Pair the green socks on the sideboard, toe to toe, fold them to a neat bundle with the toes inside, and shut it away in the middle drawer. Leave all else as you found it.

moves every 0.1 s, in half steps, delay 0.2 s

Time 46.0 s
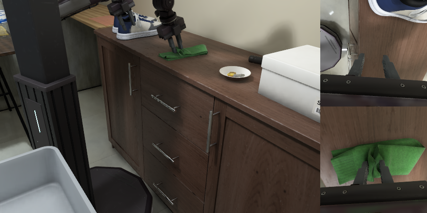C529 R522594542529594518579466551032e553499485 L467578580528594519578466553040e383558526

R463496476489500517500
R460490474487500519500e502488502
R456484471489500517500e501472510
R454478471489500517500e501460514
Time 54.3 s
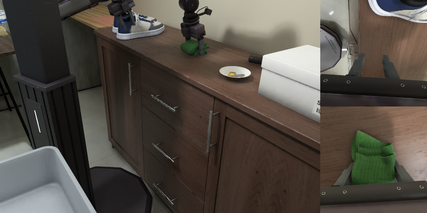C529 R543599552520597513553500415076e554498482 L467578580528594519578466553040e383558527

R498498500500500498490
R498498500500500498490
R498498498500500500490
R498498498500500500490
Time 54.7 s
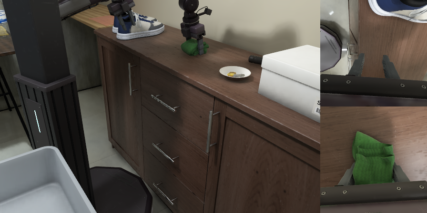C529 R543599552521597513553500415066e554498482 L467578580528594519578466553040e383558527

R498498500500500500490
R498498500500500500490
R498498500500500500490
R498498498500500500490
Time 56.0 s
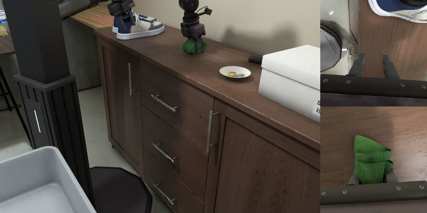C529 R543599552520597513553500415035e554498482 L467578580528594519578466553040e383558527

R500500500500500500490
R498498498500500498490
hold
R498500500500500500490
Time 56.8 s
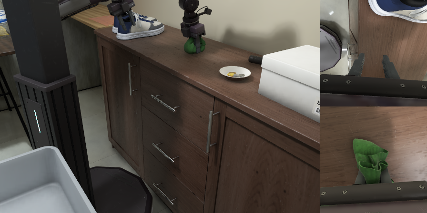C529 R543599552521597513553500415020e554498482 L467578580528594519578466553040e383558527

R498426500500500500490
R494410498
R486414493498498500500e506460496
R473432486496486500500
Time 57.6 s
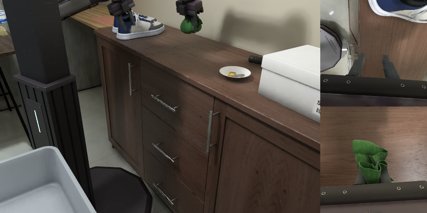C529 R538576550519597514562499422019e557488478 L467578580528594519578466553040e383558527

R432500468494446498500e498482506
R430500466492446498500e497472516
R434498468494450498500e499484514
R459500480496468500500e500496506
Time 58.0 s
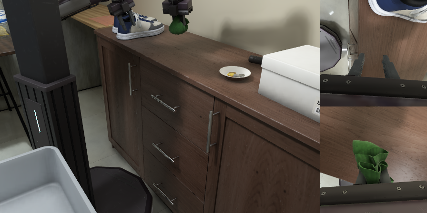C529 R523574542515597517590494456018e557486477 L468578579528594519578466553040e383558527

R486500493
hold
hold
hold
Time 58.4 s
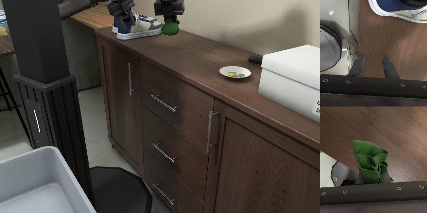C529 R516575539512598517596493474018e557483479 L467578580528594519578466553040e383558526

R498498498500498500500
hold
hold
hold
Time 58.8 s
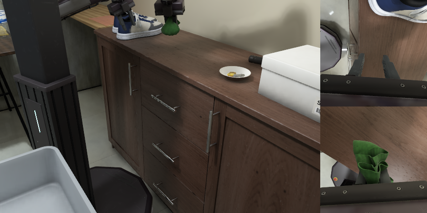C529 R516575539512598517596493474018e557483478 L467578580528594519578466553040e383558526

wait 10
B499500499
B497500497
B495500496
B494500495
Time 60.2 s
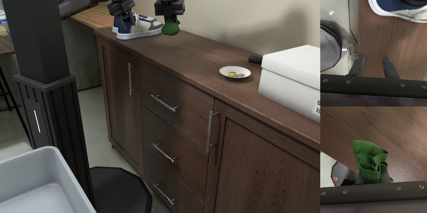C529 R516575538512598517596493474018e557483478 L468578579528594519578466553040e383558526

B493500494
B492500493
B492500493
B491500492
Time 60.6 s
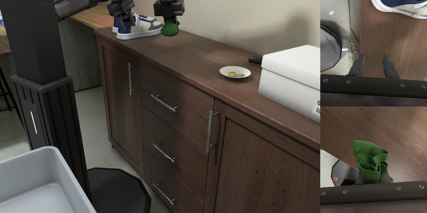C529 R515575534512598517596493472018e556483474 L468578576528594519579466552040e382558525

B490500491
B490500491
B490500491
B490501491
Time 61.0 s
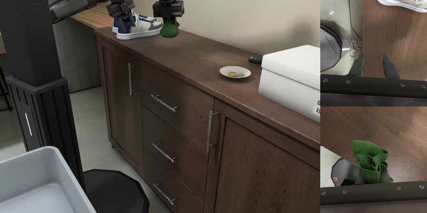C529 R514575529512598516595493470018e553483467 L468578572529594518580466550040e381558523

B490501492
B491500492
B492500493
B493500494
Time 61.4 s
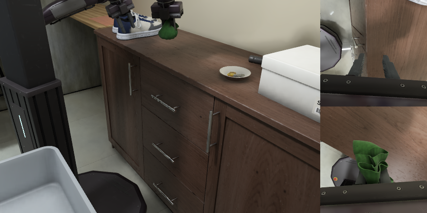C529 R513575523513598516594493468018e550483461 L468578567529594517581466548040e380558521

B494500495
B495500496
B497500497
hold
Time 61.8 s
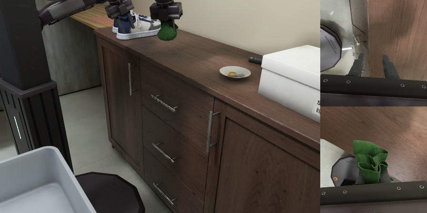C529 R512575519513598516594493466018e548483456 L468578564530594517582466546040e379558519

B499500499
B499500499
B498500498
B496500496
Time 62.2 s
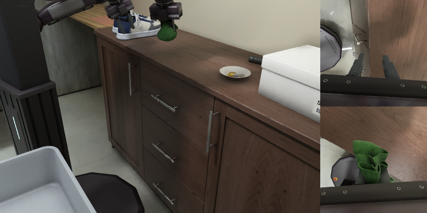C529 R512575518513598516594493465018e548483454 L468578563530594517582466546040e379558518

B494500495
B493500494
B492500493
B491500492
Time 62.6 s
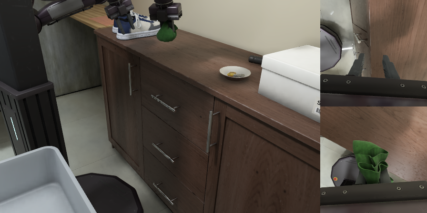C529 R512575515513598516593493464018e546483452 L468578561530594516583466545040e378558518

B491500492
B490500492
B490500491
B490500491
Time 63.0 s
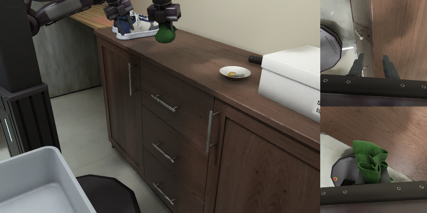C529 R510575510514598515592493462018e544483446 L468578557530594516584466543040e377558516

B490500491
B490501492
B491501492
B492500493
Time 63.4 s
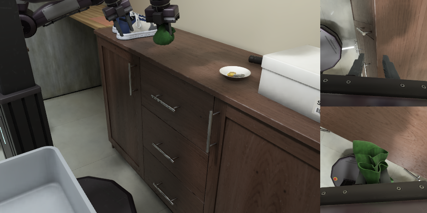C529 R509575504514598515591493460018e540483439 L467578552531594515585466540040e376558513

B493500494
B494500495
B496500496
B497500497
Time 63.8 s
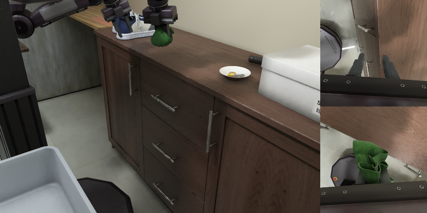C529 R507575500514598515590493458018e537483434 L467578549531594514586466539040e374558511

hold
hold
B499500499
B497500497
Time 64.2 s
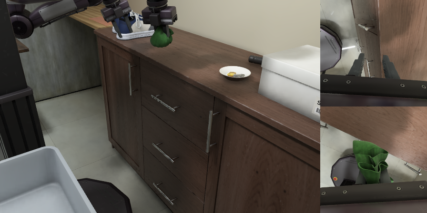C529 R507575498515598515590493457018e536483431 L467578547531594514586466538040e374558511

B495500496
B494500495
B493500494
B492500493
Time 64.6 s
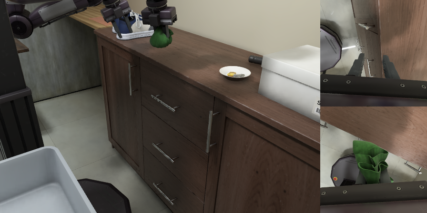C529 R506575496515598514590493457018e535483430 L467578546531594514586466537040e374558510

B492500493
B491500492
B490500491
B490500491
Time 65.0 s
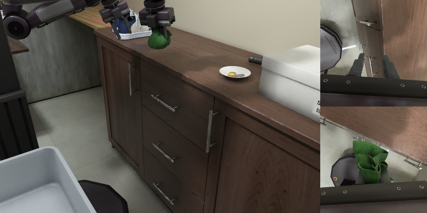C529 R505575492515598514589493455018e532483425 L466578542531594513587466535040e372558509

B490500491
R498498500500502500500 B490500491
B490500492
B491500492
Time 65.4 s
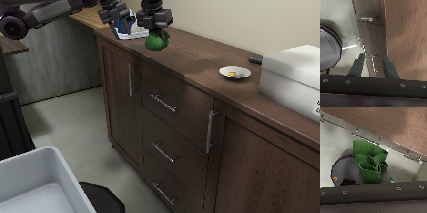C529 R502575486515598514588493452018e528483418 L466578537532594512588466533040e371558507

B492500493
R498500498 B493500494
B494500495
B495501495
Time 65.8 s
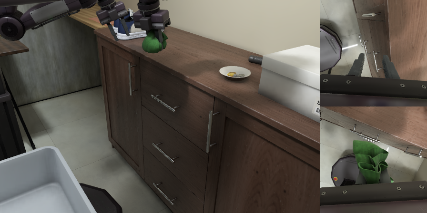C529 R500575481516598513586493450018e525483413 L465578533532594511589466531040e369558505

hold
B498500498
hold
B499500499
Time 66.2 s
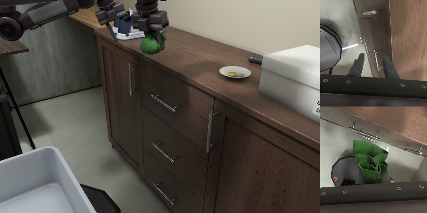C529 R499575479516598513586493449018e523483410 L464578532532594511589466530040e369558504

B498500498
B496500496
B494500495
B493500494
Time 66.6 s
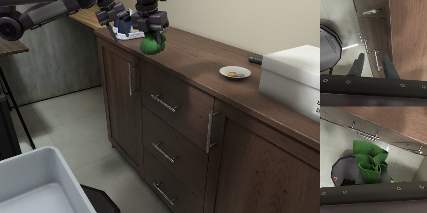C529 R499575478516598513585493448018e522483409 L465578531532594511589466529040e368558503

B492500493
B491500492
B490500492
B490500492
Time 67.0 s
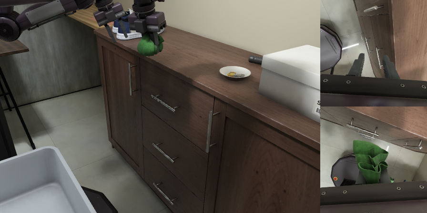C529 R497575474516598513584493447018e519483404 L463578527532594510590466527040e367558502

B490500491
B490500491
B490500491
B491500492
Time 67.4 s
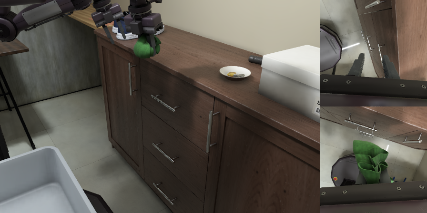C529 R495575469516598512583493445018e515483398 L462578523533594509591466525040e365558500

B492501493
R498498501 B493501494
B494500495
B495500496
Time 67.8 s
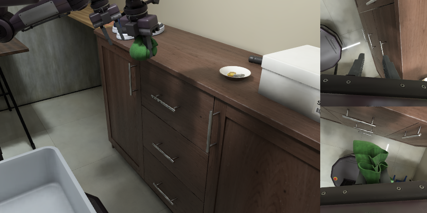C529 R492575463517598512582493443018e510483393 L461578519533594509591466523040e364558498

B497500497
hold
hold
hold
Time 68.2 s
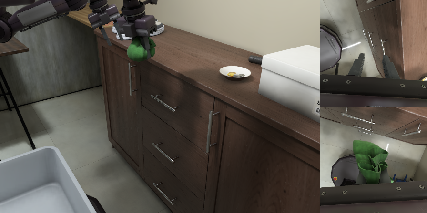C529 R491575461517598512581493442018e508483390 L461578517533594508591466522040e363558498

hold
hold
hold
hold
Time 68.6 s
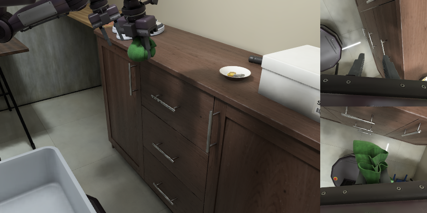C529 R491575462517598511581493442018e508483390 L461578517533594508591466522040e363558498

hold
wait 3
R497504499 L497504499
R497512499e501514502 L497512499e504514499
R498520501e501524502 L498520501e504526501
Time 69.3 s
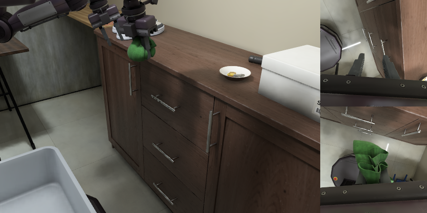C529 R491575461517598512581493442018e508483390 L461578517533594508591466522040e363558498

R498526501e501530502 L498526501e505532503
R498532501e500536500 L498532501e504536501
R497540499e500542500 L497540499e503540497
R497546499e501544502 L497548499e503542491
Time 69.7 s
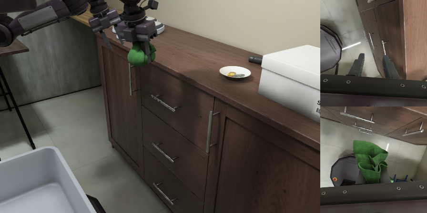C529 R491579461517598512581493442018e508488390 L461583517533594508591466522040e363563497

R497548499e501544502 L497548499e503542491
R498544501e501544502 L498544501e503542495
R498540501e500542500 L498540501e504542499
R498540501e500542500 L497542499e504542499
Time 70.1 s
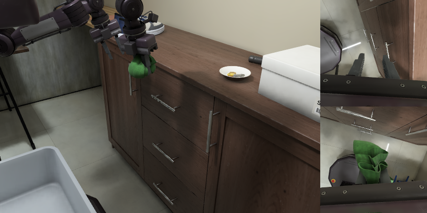C529 R491590461517598512581493442018e508498391 L461593517533594508591466522040e362572496

R497540499e500542500 L497542499e504542499
R497538499e500542500 L497538499e504542501
R497538499e500542500 L498536501e504542501
R498540501e501542502 L498540501e504542499
